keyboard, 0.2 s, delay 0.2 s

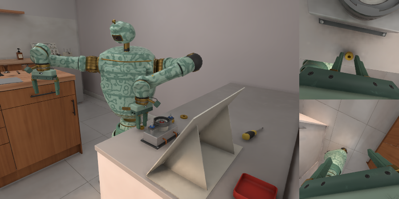R -549 294 950, 0 100 0, -99 0 10, 110. L -30 424 836, 0 100 0, -69 -1 -72, 34. Base. Camera 447, 1 32 95, 100 -2 0

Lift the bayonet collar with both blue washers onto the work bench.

L> r31
